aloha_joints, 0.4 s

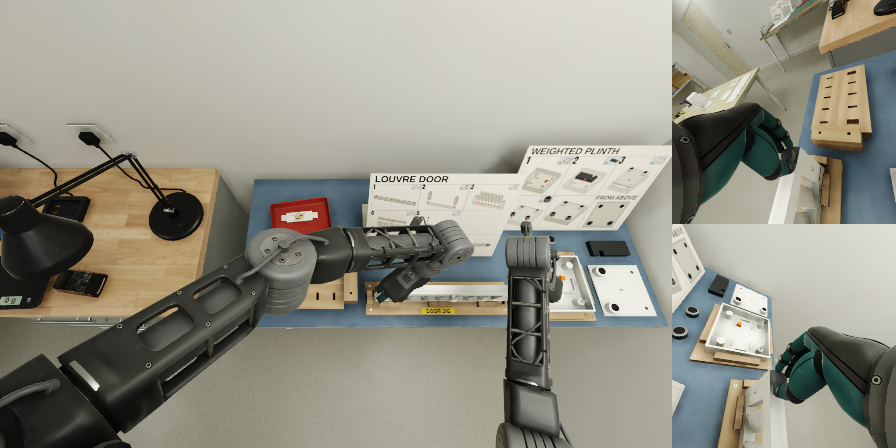R joints 12 15 -6 85 -21 -103 98, 483 -414 976, 0 0 -100, -17 -99 0, 17, tips 15 30 124, 25 62 125, 5 63 125, -10 43 56. L joints 58 -17 -97 41 83 -103 -154, 391 -79 977, 0 0 -100, 80 -60 0, 18, tips 14 -30 124, 25 -62 125, 7 -64 126, -10 -44 55. Torso joints 593. Base. Head 16 67. Camera 216 16 1733, 38 10 -92, 27 -96 0
[1.018, -0.293, -1.685, 0.710, 1.453, -1.801, -2.691, 0.19, 0.014, -0.030, 0.124, 0.025, -0.062, 0.125, 0.007, -0.064, 0.126, -0.010, -0.044, 0.055, 0.206, 0.260, -0.104, 1.492, -0.365, -1.805, 1.708, 0.18, 0.015, 0.030, 0.124, 0.025, 0.062, 0.125, 0.005, 0.063, 0.125, -0.010, 0.043, 0.056, 0.593, 0.000, 0.000, 0.000, 0.272, 1.170]

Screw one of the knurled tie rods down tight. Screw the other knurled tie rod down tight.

[0.938, 0.003, -1.430, 1.034, 1.578, -1.541, -1.881, 0.34, 0.015, -0.023, 0.124, 0.024, -0.071, 0.125, 0.006, -0.071, 0.125, -0.010, -0.042, 0.062, -0.054, 0.583, -0.157, 1.804, -0.015, -1.330, 1.136, 0.34, 0.015, 0.023, 0.124, 0.024, 0.070, 0.125, 0.006, 0.070, 0.125, -0.010, 0.041, 0.062, 0.593, 0.000, 0.000, 0.000, 0.272, 1.170]
